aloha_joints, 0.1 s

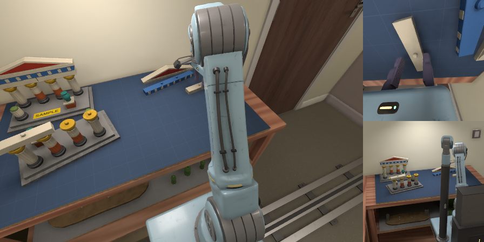R joints 7 31 -15 87 -12 74 37, 581 -159 50, 0 1 -100, 99 13 0, 41. Torso joints 380. Base. Camera 12 155 505, 61 -25 -75, -39 -92 0
[0.127, 0.550, -0.261, 1.521, -0.201, 1.288, 0.653, 0.57, 0.380, 0.000, 0.000, 0.000]

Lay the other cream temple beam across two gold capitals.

[0.127, 0.568, -0.259, 1.547, -0.176, 1.234, 0.669, 0.57, 0.380, 0.000, 0.000, 0.000]
